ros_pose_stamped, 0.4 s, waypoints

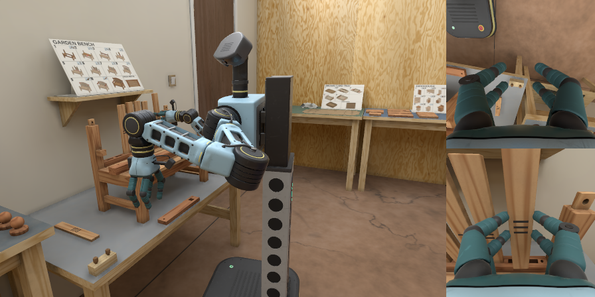R 604 -310 399, 98 -20 -6, -20 -98 2, 34, tips 18 -24 130, 19 25 131, -19 25 131, -19 -25 131. L 215 470 295, 0 0 -100, 0 100 0, 43, tips 18 30 131, 19 -30 131, -19 -30 131, -19 30 131. Base. Camera -210 1116 648, 28 -92 -27, -96 -28 -3
right_pose: {position: {x: 0.6036, y: -0.3100, z: 0.3990}, orientation: {x: 0.724, y: -0.065, z: 0.683, w: 0.077}}
right_gripper: {position: 0.0335}
right_thumb: {thumb_x: 0.0182, thumb_y: -0.0243, thumb_z: 0.1301}
right_index: {index_x: 0.0186, index_y: 0.0254, index_z: 0.1309}
right_middle: {middle_x: -0.0186, middle_y: 0.0251, middle_z: 0.1312}
right_ring: {ring_x: -0.0186, ring_y: -0.0247, ring_z: 0.1307}
left_pose: {position: {x: 0.2151, y: 0.4698, z: 0.2948}, orientation: {x: 0.002, y: -1.000, z: 0.001, w: 0.000}}
left_gripper: {position: 0.0435}
left_thumb: {thumb_x: 0.0183, thumb_y: 0.0296, thumb_z: 0.1305}
left_index: {index_x: 0.0186, index_y: -0.0301, index_z: 0.1309}
left_middle: {middle_x: -0.0186, middle_y: -0.0299, middle_z: 0.1309}
left_ring: {ring_x: -0.0186, ring_y: 0.0296, ring_z: 0.1306}
base: {forward: 0.0000, left: 0.0000, turn_left: 0.000}

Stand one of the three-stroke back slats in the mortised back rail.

right_pose: {position: {x: 0.6318, y: -0.2971, z: 0.3853}, orientation: {x: 0.708, y: -0.066, z: 0.699, w: 0.077}}
right_gripper: {position: 0.0185}
right_thumb: {thumb_x: 0.0181, thumb_y: -0.0061, thumb_z: 0.1241}
right_index: {index_x: 0.0186, index_y: -0.0054, index_z: 0.1175}
right_middle: {middle_x: -0.0186, middle_y: -0.0065, middle_z: 0.1169}
right_ring: {ring_x: -0.0186, ring_y: 0.0053, ring_z: 0.1173}
left_pose: {position: {x: 0.2150, y: 0.4695, z: 0.2950}, orientation: {x: 0.002, y: -1.000, z: 0.001, w: 0.000}}
left_gripper: {position: 0.0437}
left_thumb: {thumb_x: 0.0183, thumb_y: 0.0288, thumb_z: 0.1306}
left_index: {index_x: 0.0186, index_y: -0.0303, index_z: 0.1310}
left_middle: {middle_x: -0.0186, middle_y: -0.0302, middle_z: 0.1309}
left_ring: {ring_x: -0.0186, ring_y: 0.0289, ring_z: 0.1306}
base: {forward: -0.0001, left: -0.0001, turn_left: 0.001}
